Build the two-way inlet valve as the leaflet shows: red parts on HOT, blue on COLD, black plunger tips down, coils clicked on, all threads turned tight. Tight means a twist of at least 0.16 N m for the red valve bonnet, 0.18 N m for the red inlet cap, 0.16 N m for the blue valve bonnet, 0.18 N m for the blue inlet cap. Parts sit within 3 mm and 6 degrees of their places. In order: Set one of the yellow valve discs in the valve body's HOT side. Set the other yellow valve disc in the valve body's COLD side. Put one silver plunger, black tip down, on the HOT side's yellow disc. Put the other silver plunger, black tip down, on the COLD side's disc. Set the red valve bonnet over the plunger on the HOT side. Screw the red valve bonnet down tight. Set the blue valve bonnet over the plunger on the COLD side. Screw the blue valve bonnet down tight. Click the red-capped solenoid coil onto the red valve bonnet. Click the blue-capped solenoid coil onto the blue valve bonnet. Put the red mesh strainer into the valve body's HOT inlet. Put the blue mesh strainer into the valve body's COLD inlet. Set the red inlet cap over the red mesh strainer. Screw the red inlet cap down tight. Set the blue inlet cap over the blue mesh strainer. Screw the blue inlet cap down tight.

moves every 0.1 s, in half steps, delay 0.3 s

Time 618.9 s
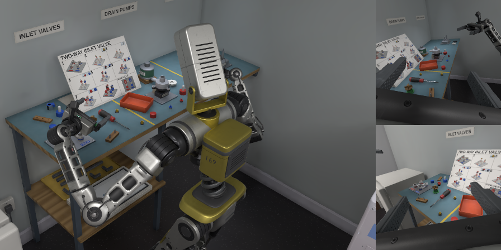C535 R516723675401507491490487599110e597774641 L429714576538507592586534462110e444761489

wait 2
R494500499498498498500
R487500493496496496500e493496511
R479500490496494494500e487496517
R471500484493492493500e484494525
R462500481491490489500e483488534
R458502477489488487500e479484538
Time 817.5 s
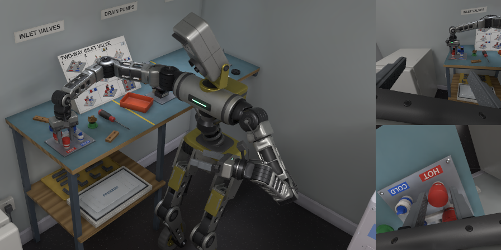C535 R387780606500600500436500423041e422717669 L525714515408507539539534586110e612761530

R500500500500382500500
R500500500500382500500
R500500500498382500500
R500500500498408500500e498494500
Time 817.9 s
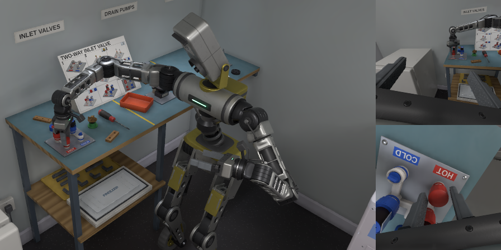C535 R387780606500600500506500400041e422717669 L525714515408507539539534586110e612761530

R500500500500454500500
hold
hold
hold
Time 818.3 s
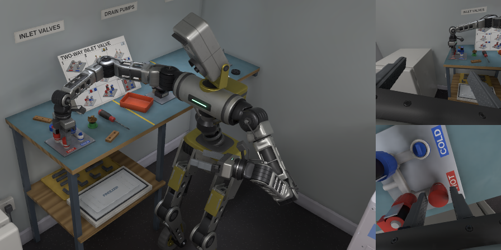C535 R387780606500600499571499430041e422717669 L525714515408507539539534586110e612761530

hold
hold
R500502500
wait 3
R500500500500500500479
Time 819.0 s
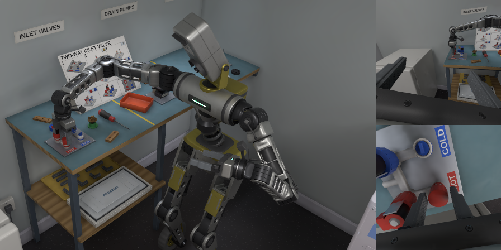C535 R387781606500600500572499431041e422716669 L525714515408507539539534586110e612761530

hold
hold
hold
R500500500500526500500
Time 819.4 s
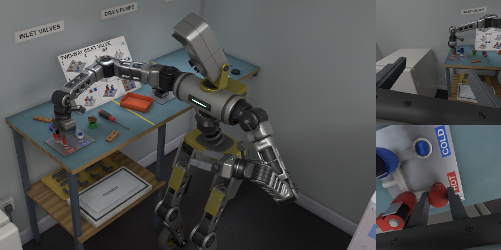C535 R387781606500600500572499431031e422716669 L525714515408507539539534586110e612761530

R500500500500572500500
R500500500500606500500
R500500500500616500500
R500500500500618500500
R500500500502618500500
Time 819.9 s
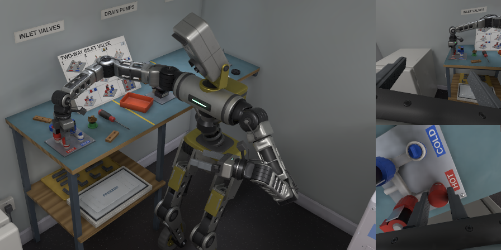C535 R387781606500600499545499411031e422717669 L525714515408507539539534586110e612761530

R500500500502618498500e498494496
R500500500500618498500
R500500500502618498500
R500500500502618498500
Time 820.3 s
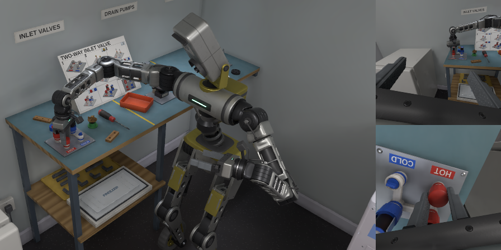C535 R387781606500600499471499404031e422717669 L525714515408507539539534586110e612761530

R500500498500618498500
R500500498500618498500
R500500498500618498500
R500500498500618498500e498496496
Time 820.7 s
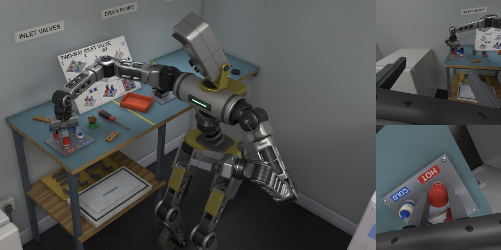C535 R387781606500600499404499471031e422717669 L525714515408507539539534586110e612761530

R500500498500618498500
R500500498500616498500
R500500498500616498500
R498500498500618498500
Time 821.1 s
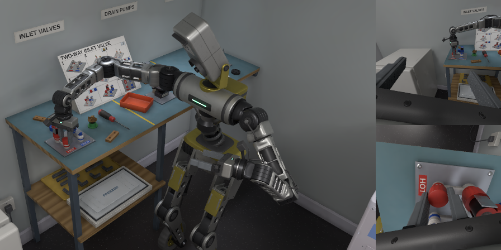C535 R387781606499600500411500545031e422717669 L525714515408507539539534586110e612761530

R498500498500618498500
R498500498500618498500e500496500
R498500500500618498500
R498500500500618500500
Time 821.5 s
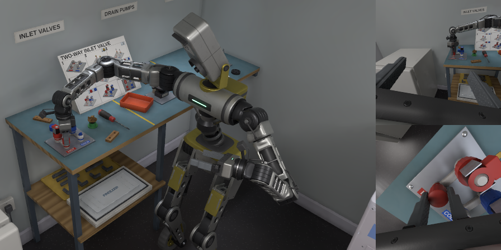C535 R387781606500600500476500597031e422717669 L525714515408507539539534586110e612761530

R498500500500618500500
R498500500500618500500
R498500500500618500500e498494498
R498500500500618500500
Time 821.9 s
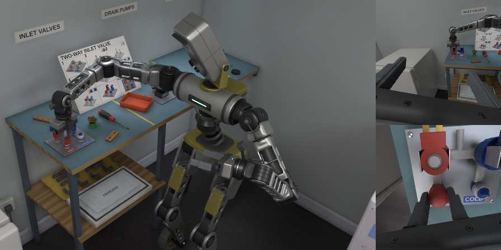C535 R387781606500600500559500581031e422717668 L525714515408507539539534586110e612761530

R500500500500592500500
R500498500500546500500
hold
R500498500500502500500
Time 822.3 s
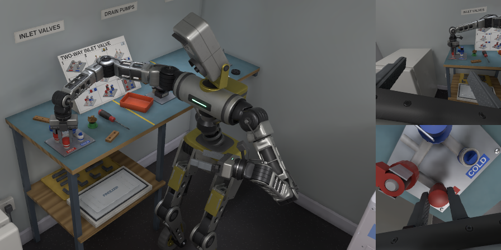C535 R387781606500600500600500507031e422716668 L525714515408507539539534586110e612761530

hold
hold
hold
hold
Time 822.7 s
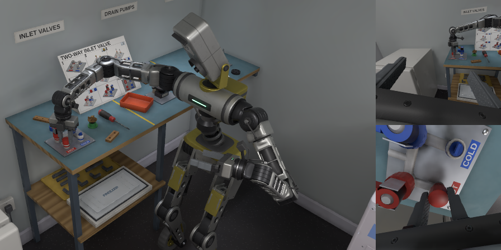C535 R387781606500600500599500486031e422717669 L525714515408507539539534586110e612761530

hold
hold
R500496500500500500510
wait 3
R500502500500474500500
R500502500500430500500
